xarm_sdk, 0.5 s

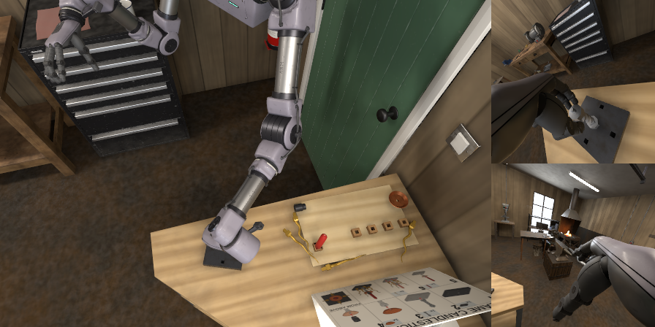R 503 -147 487, 22 52 -82, 88 26 40, 96, tips 15 -12 123, 26 105 124, 5 106 125, -16 106 122, -40 102 103. L 477 394 125, -1 1 -100, -9 100 1, 34, tips 15 -22 124, 23 -72 126, 5 -70 125, -12 -42 57, -28 -40 52. Base. Camera 633 677 1100, -35 -38 -85, -72 70 -1
right.set_servo_cartesian([503.2, -146.8, 487.4, 154.2, -23.6, 117.1])
right.set_gripper_position(850)
right.move_thumb(15.0, -12.1, 123.1)
right.move_index(25.9, 105.4, 124.4)
right.move_middle(5.0, 106.3, 125.3)
right.move_ring(-16.1, 106.2, 121.7)
right.move_little(-39.7, 102.0, 103.2)
left.set_servo_cartesian([477.0, 393.9, 125.2, 179.4, -0.4, -174.6])
left.set_gripper_position(303)
left.move_thumb(14.8, -22.2, 124.4)
left.move_index(22.8, -72.4, 125.9)
left.move_middle(5.0, -70.3, 125.2)
left.move_ring(-11.6, -41.8, 57.4)
left.move_little(-27.6, -39.6, 52.1)
base.move(0.0, 0.0, 0.0)

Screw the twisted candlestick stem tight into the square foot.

right.set_servo_cartesian([503.3, -147.0, 487.6, 154.2, -23.6, 117.1])
right.move_thumb(15.0, -12.0, 123.1)
left.set_servo_cartesian([475.4, 392.7, 124.3, 179.5, -0.2, -115.1])
left.set_gripper_position(335)
left.move_thumb(14.8, -20.5, 124.4)
left.move_index(22.6, -73.8, 125.0)
left.move_middle(5.0, -72.2, 125.2)
left.move_ring(-11.5, -40.3, 65.0)
left.move_little(-27.4, -37.8, 59.7)
base.move(-0.1, -0.1, 0.0)
